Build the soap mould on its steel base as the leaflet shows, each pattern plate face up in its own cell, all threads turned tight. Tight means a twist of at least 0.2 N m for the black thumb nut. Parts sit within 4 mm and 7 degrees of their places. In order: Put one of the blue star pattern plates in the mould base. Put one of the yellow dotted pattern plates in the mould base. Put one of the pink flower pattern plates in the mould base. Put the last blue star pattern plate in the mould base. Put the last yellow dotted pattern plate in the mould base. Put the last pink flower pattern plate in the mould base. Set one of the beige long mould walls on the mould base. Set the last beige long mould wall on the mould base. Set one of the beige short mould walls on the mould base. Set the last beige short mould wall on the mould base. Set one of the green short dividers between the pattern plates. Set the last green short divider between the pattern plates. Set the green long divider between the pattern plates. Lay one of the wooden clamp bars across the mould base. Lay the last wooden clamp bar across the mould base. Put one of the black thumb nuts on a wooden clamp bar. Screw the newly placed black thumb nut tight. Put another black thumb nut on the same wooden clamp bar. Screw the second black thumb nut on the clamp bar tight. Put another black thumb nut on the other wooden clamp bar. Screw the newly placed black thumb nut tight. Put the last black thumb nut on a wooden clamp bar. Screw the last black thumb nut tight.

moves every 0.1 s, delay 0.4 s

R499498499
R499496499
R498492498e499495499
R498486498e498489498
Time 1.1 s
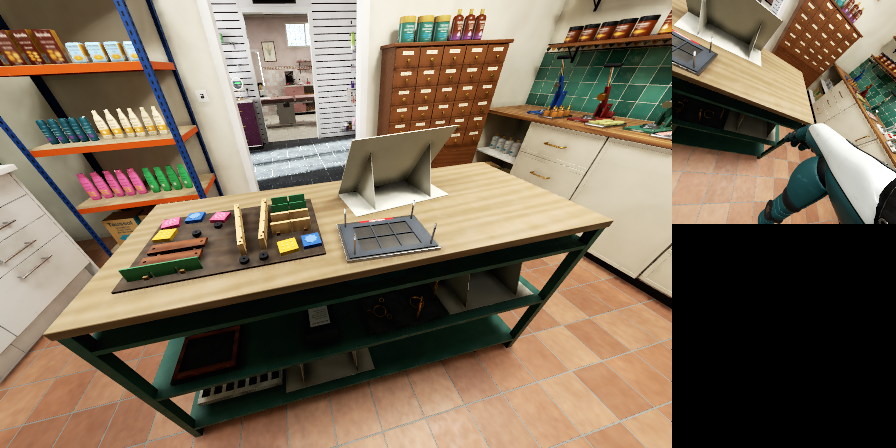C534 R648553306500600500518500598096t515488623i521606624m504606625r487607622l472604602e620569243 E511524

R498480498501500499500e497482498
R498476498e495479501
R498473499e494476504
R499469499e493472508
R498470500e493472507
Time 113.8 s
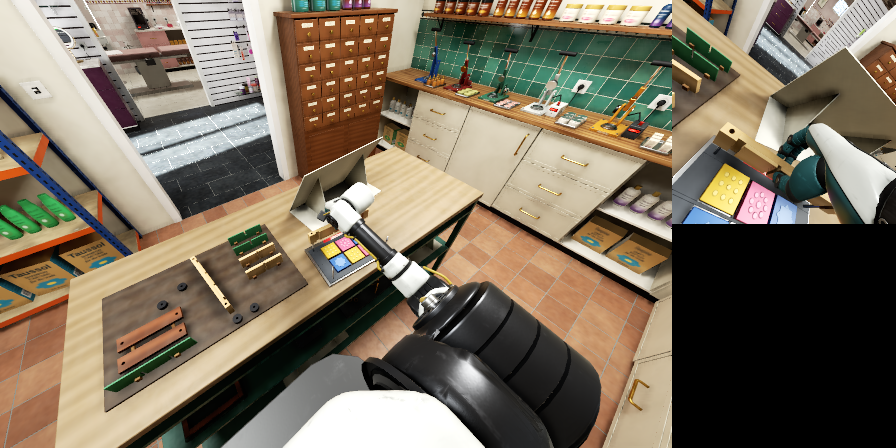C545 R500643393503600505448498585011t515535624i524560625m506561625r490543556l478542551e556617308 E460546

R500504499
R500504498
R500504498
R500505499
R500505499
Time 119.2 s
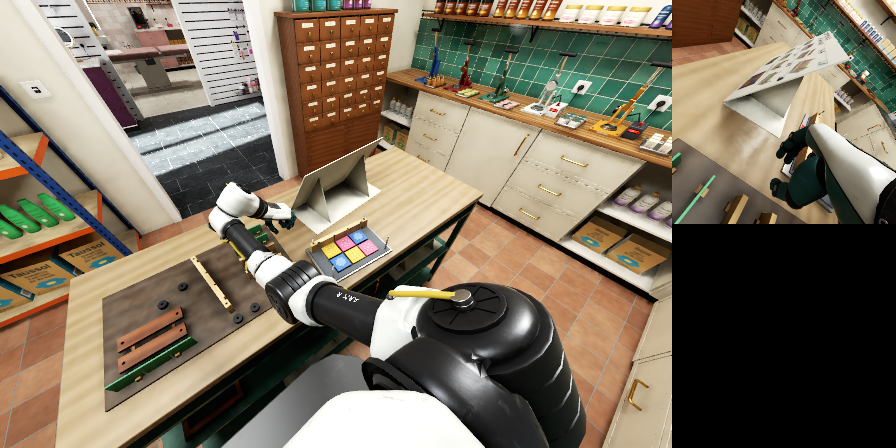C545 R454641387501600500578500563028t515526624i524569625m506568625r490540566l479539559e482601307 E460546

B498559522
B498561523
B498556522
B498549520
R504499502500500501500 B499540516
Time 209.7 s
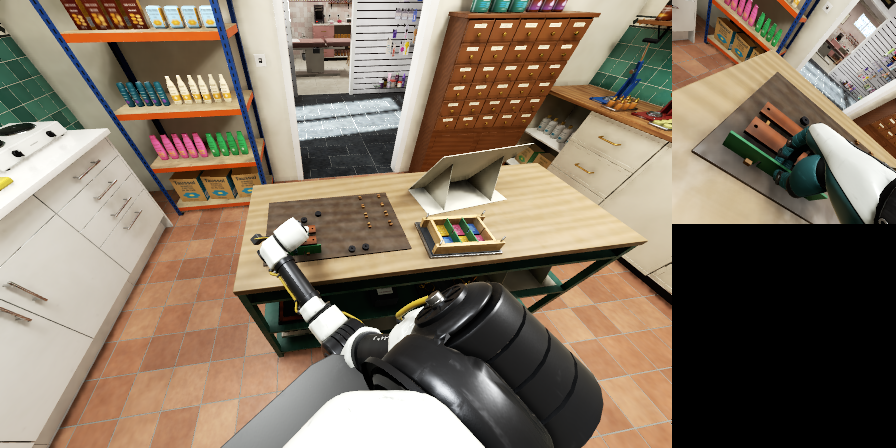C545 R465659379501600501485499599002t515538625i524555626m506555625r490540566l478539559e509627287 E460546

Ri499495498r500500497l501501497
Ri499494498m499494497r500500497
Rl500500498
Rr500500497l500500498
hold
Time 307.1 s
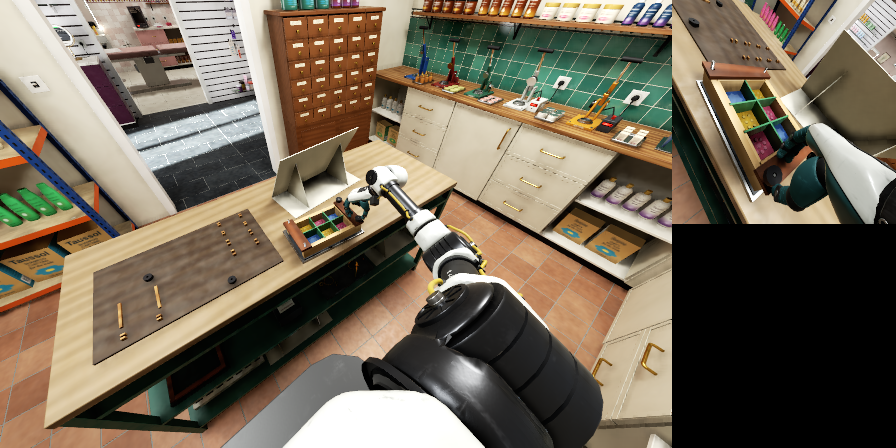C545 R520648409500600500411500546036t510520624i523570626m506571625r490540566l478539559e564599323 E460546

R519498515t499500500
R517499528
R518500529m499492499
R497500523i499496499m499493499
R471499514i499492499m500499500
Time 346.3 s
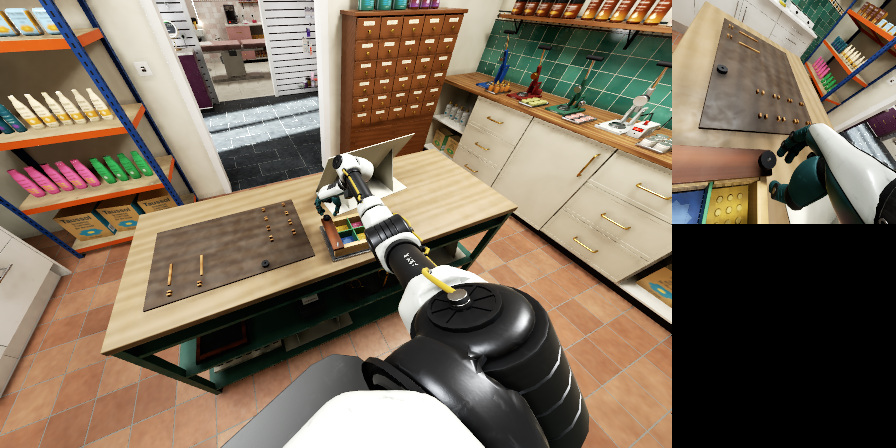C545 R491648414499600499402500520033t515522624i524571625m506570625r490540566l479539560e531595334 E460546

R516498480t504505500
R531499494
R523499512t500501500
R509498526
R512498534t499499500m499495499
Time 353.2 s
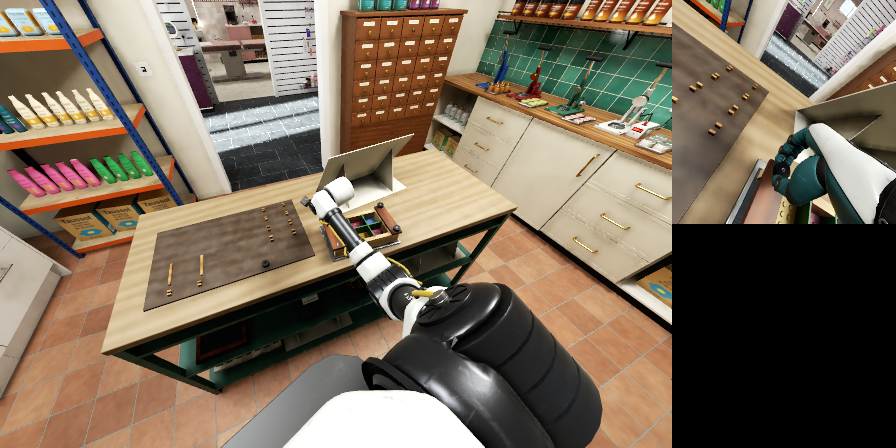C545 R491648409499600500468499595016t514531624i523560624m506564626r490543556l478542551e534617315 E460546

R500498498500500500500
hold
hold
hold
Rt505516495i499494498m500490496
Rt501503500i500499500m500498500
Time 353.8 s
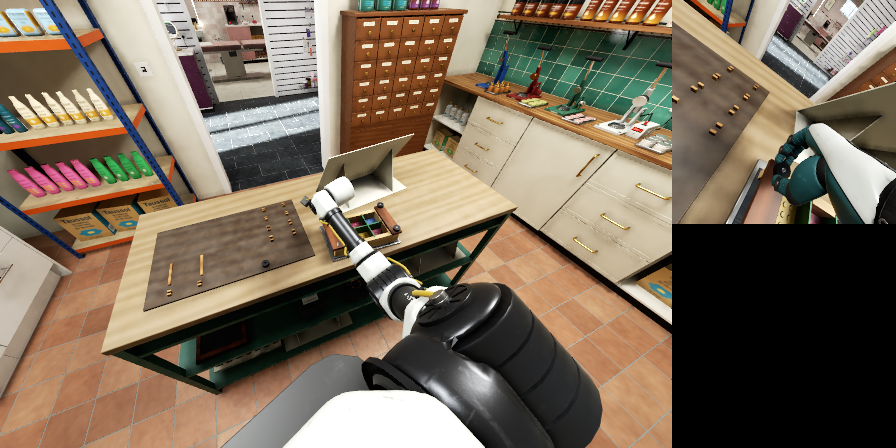C545 R491648409499600500467499594016t515531624i523560624m506564626r490543556l478542551e534617315 E460546

Rt500498500i500502500m500502500
Rt501496500i500504500m500503500
Rt501492500i500508500m500507499r500499501l500499501
Rt501492500i500510500m500508499r500497503
Rt500495500i500507500m500504499r500498506l501498505
R499498499l501499503
R498493498r500500503l501499506
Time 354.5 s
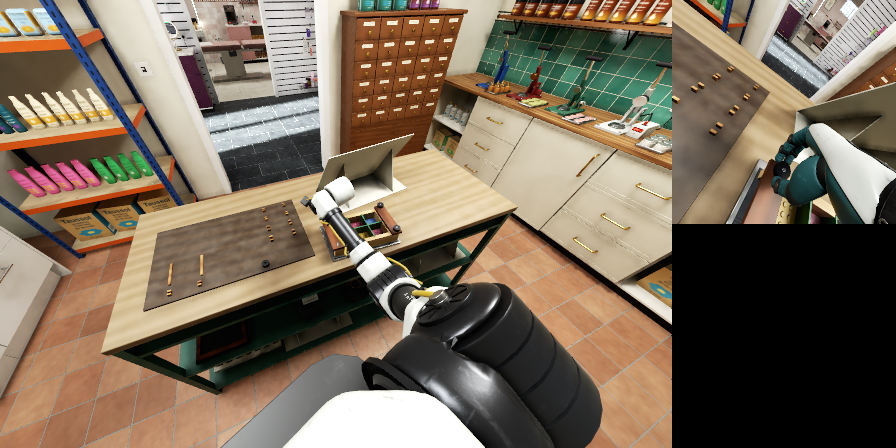C545 R491648408499600500467500594021t514528624i524562625m506567626r490543556l478542551e534617315 E460546

R495482495500497499500r500500502
R494475493500496499500r500500502l500499504
R496481494r500500502
R498492497r500500502
Rr500500502
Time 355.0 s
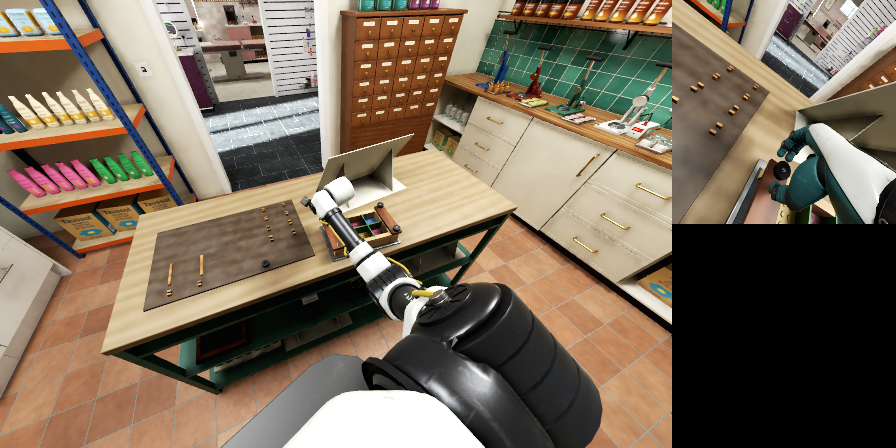C545 R491647408499600500467500594036t515521624i524572625m506573625r490540562l479540557e533616315 E460546

Rr500500502
hold
hold
hold
R499497499
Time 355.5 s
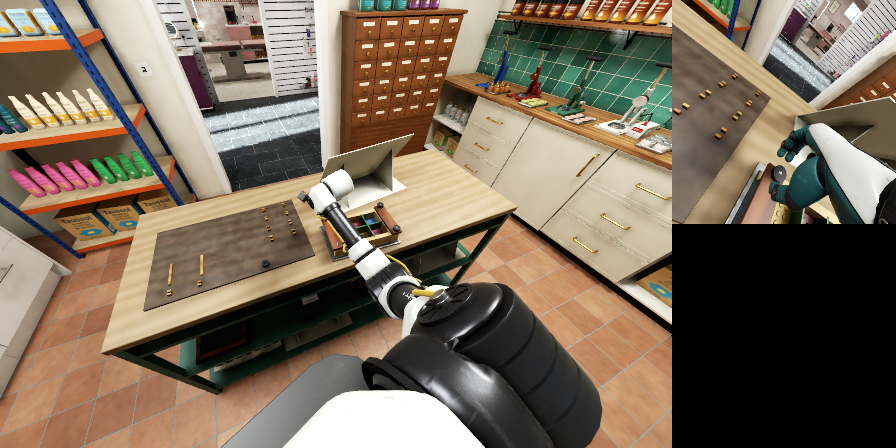C545 R490642407500600500464500593036t515521624i524572625m506573625r490540565l478539559e533616316 E460546

hold
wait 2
R480498483501488500500
R461497467501476500500
R448497457500469500500
R448497457500469500500
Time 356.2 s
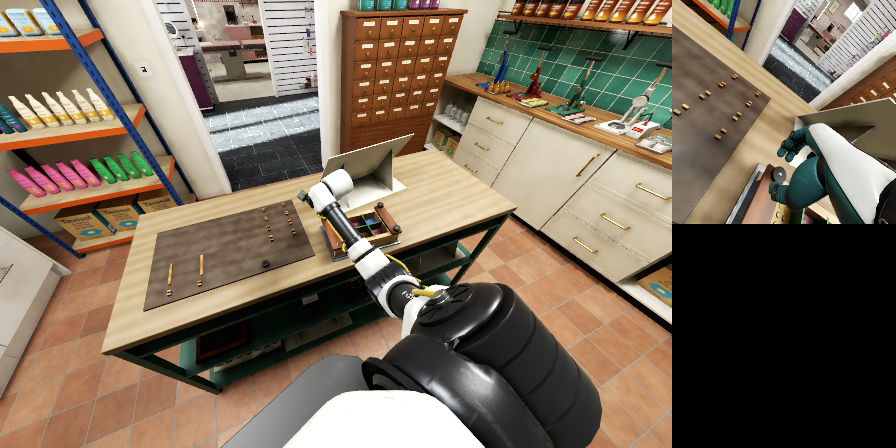C545 R489642407499600500464500593036t515521624i524572625m506573625r490540566l478539560e533616316 E460546

R448498457500469500500
R448498457500469500500
R449498458500469500500
R448499458500469500500
R450502459500470500500
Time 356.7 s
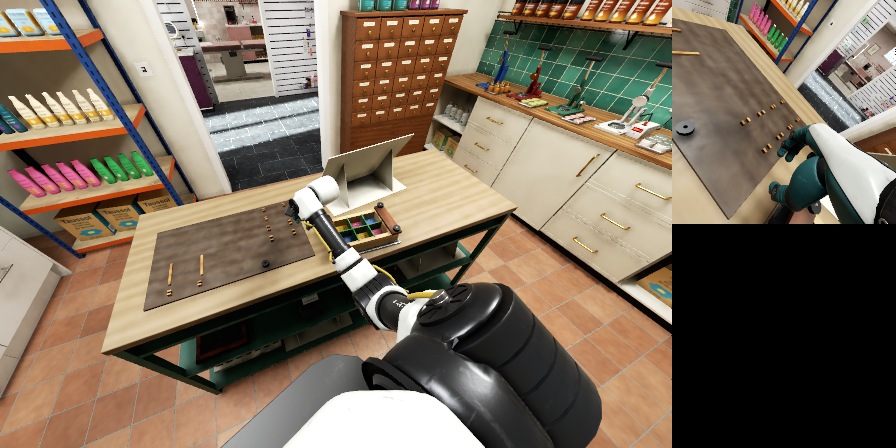C545 R470641391500600500429500571036t515521624i524572625m506573625r490540566l478539560e525619310 E460546

R455508463500473500500
R470522474500481500500
R487533487500491500500
R498534496
R500526499
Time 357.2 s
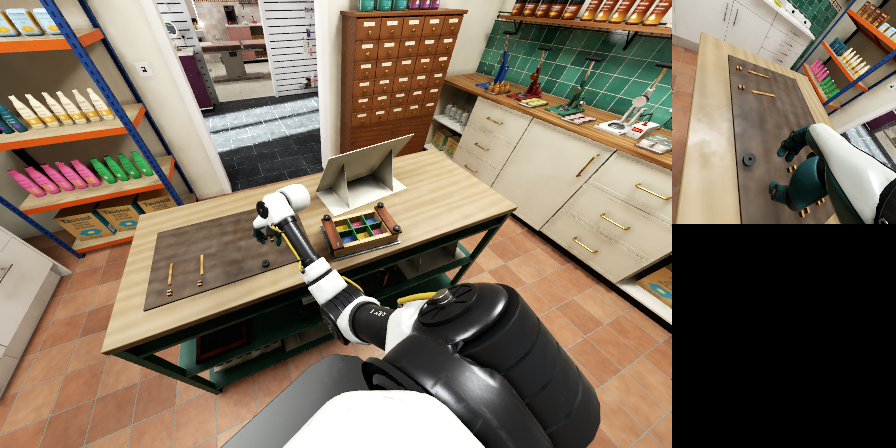C545 R445642371500600500403500526036t515521624i524572625m506573625r490540566l478539560e507620303 E460546

R500513499
R500504498
hold
hold
hold
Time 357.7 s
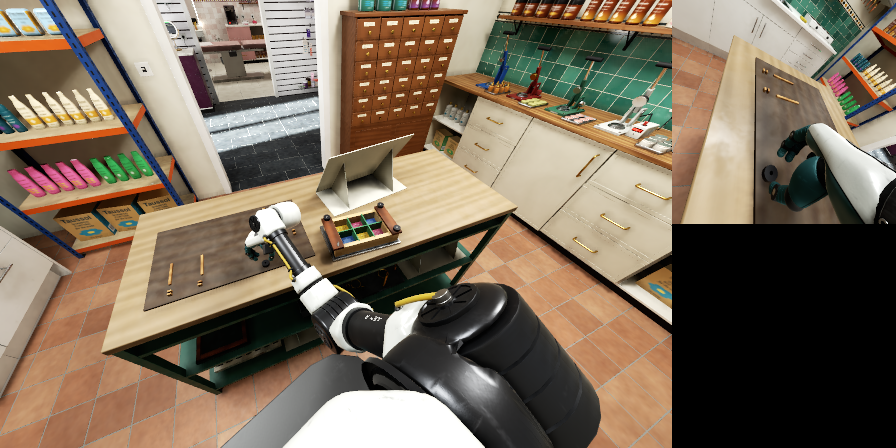C545 R439656367500600500401500514036t515521624i524572625m506573625r490540566l478539560e503620299 E460546

R500506500
R500514500499500500500
R500518499
R500514499
R500508499
hold
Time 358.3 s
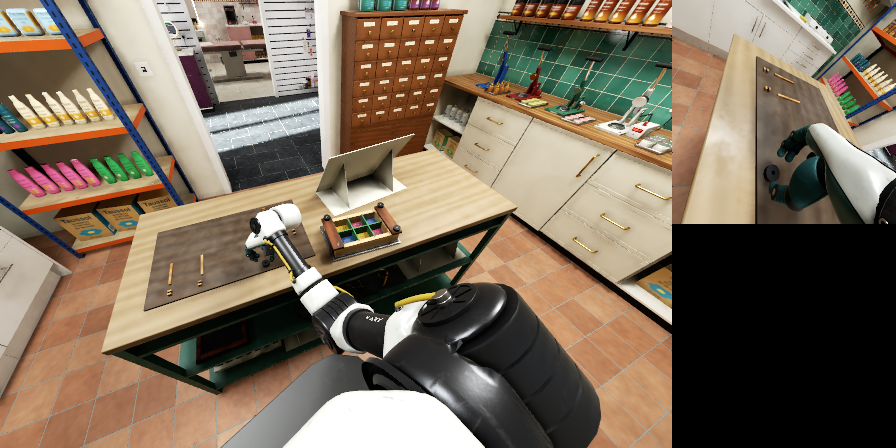C545 R439659367500600500401500514036t515521624i524572625m506573625r490540566l478539560e504620299 E460546

hold
Rt500506500i500496500m501495500
Rt500501500i500500501m501500500
Rt501506499i500499500m500498500r500500499l501500499
Rt500504500i500496500m500496500r500501500l501500500
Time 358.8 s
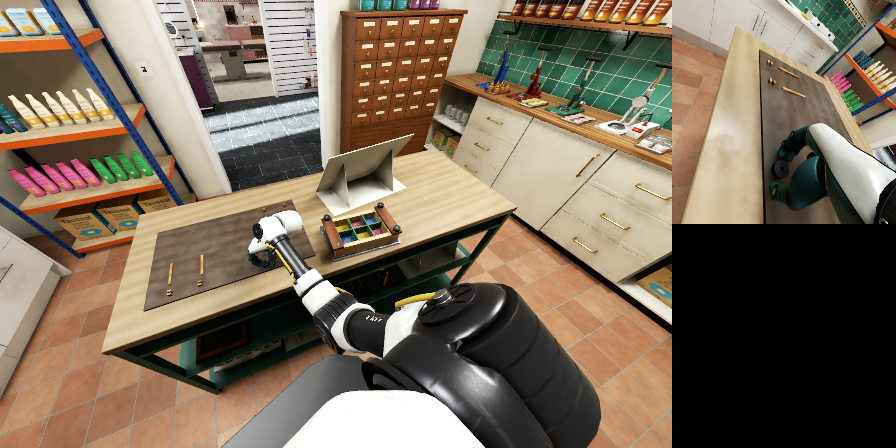C545 R439664367500600499401500514036t515521624i524572625m506573625r490540566l478539560e504620299 E460546

Rt500503500m500496500r500501500
Rt500502500i500496500m500496500r500500501
Rt500503500i500496500m500496500
Ri500496500m500496500
Rt500499500i500501500m500501500
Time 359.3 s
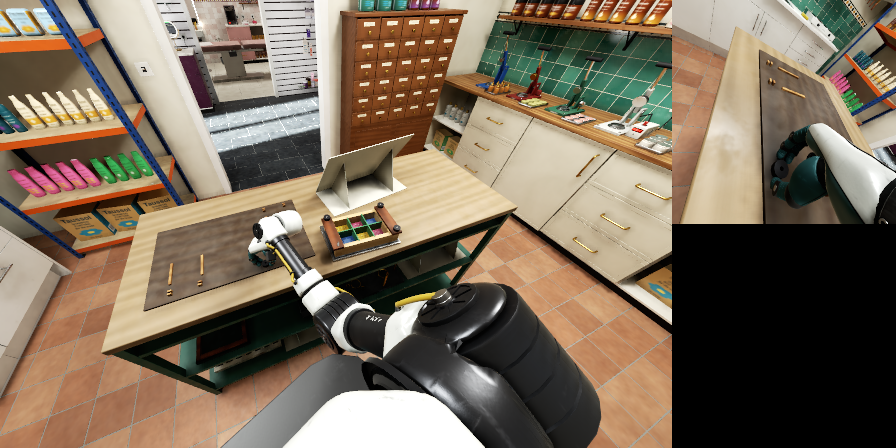C545 R439664367500600499401500514025t515527624i524567625m506567625r490541566l479539559e504620299 E460546

Rt500505499i500498499m500499499r500500498l500500499
Rt501511497i499496498m500496498r500500497l500500497
Rt501513496i499494498m499494498r500500497
Rt501511497r500500497l501500497
Rt501511497i499493498m500494498r500500497
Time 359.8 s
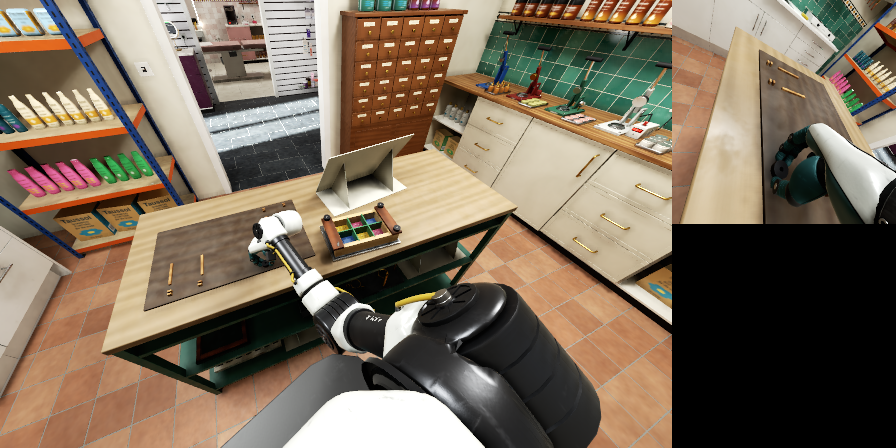C545 R439664367500600499401500514023t515527624i524565625m506565625r490540566l479539560e504620299 E460546

Rr500500497l501501498
Rr500500497l500500498
hold
Rr500501497l500500498
hold
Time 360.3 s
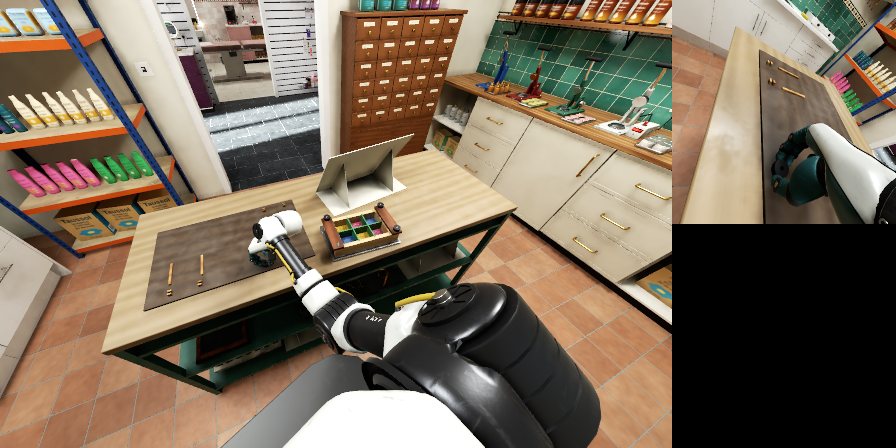C545 R439664367500600499401500514019t515530624i524565625m506564624r490540562l479539555e504620299 E460546

hold
R500488499i499493499r499501498l500501499
R500476499
R499460499
R502451499r500502499l500501499
R514449501500497500500
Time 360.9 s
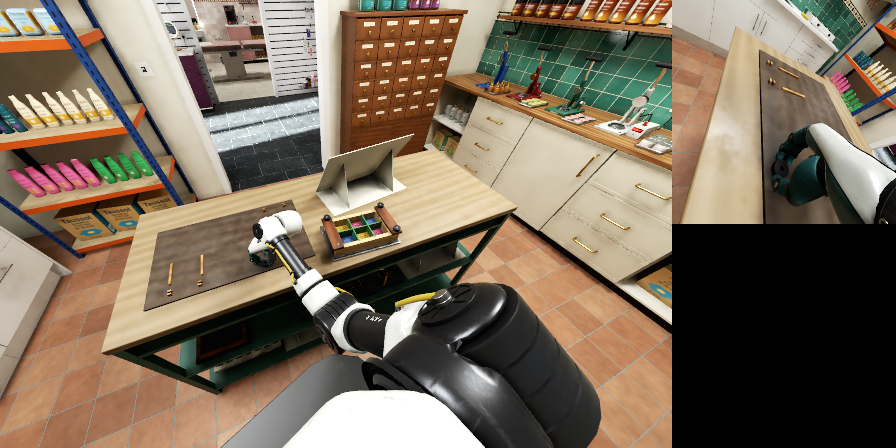C545 R439664367500600499401500514019t515530624i524565625m506564624r490541558l479540553e504620299 E460546

R530457504500494500500
R550475507500490499500
R563490509500487499500
R570498509499485500500
R571499509499485500500
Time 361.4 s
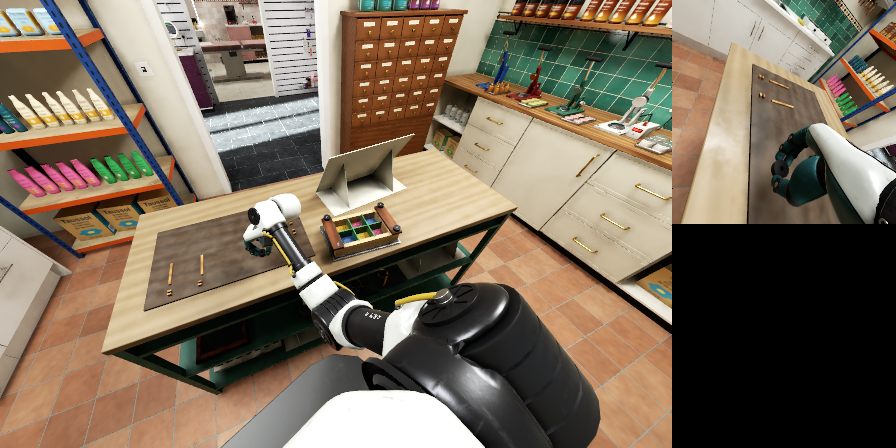C545 R443644367500600500401500512019t515530624i524564625m506564624r490543556l478541551e507619304 E460546

R571499509499486500500
R570499509499486500500
R564498509499487500500
R557498508500488500500
R544498506500491500500
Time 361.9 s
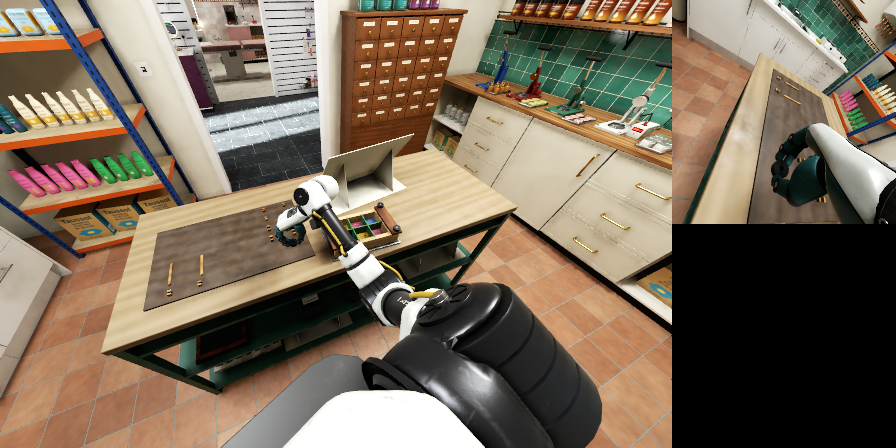C545 R470640372500600500400500492019t515530624i524564625m506564624r490543556l478541551e533618313 E460546

R530499503500494500500
R515498501499497500500
hold
hold
R499499499
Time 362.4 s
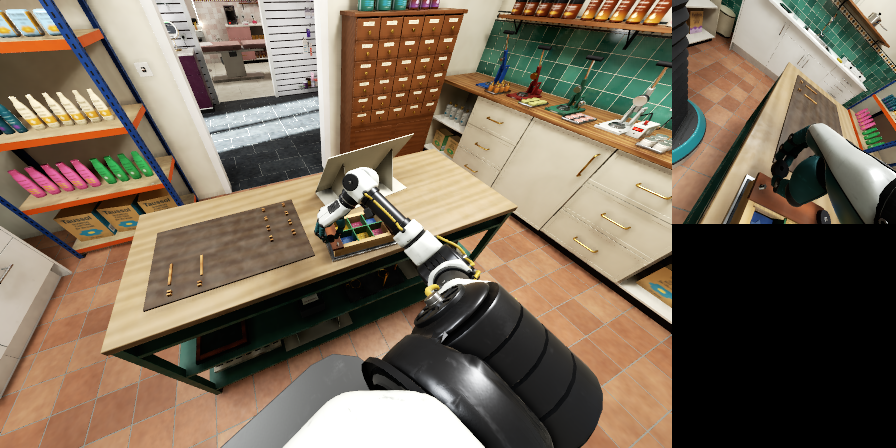C545 R499640376500600500404500471019t515530624i524564625m506564624r490543556l478541551e563604320 E460546

hold
hold
hold
R499504499501499500500
R499508500
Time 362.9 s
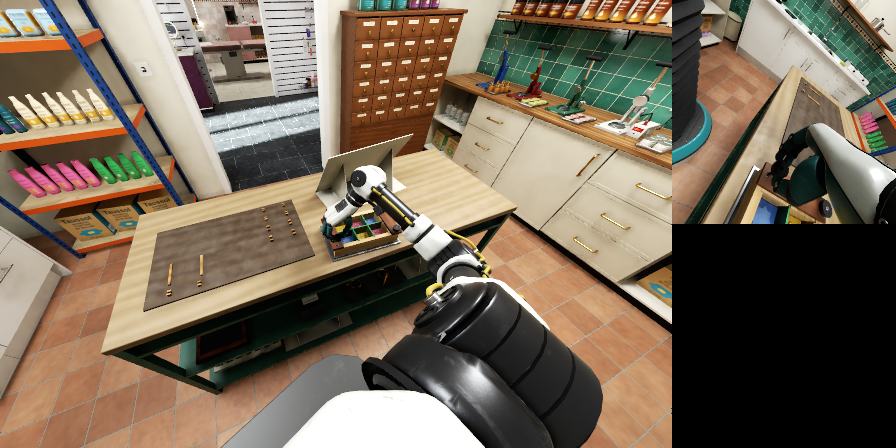C545 R503640377500600499405500469019t515530624i524564625m506564624r490543556l478541551e566601321 E460546

R499508500
R500502500
hold
hold
hold
hold
